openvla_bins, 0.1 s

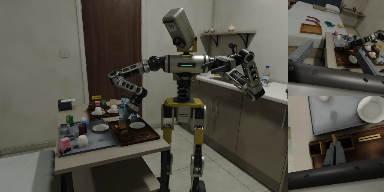R -126 153 1251, -52 85 1, -37 -24 90, 3. L 327 -139 1028, -95 32 -3, -14 -33 93, 110. Base. Camera 587, -1 -96 -26

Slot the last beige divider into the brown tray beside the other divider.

127 129 129 128 128 128 0 128 128 128 128 128 128 255 128 128 128
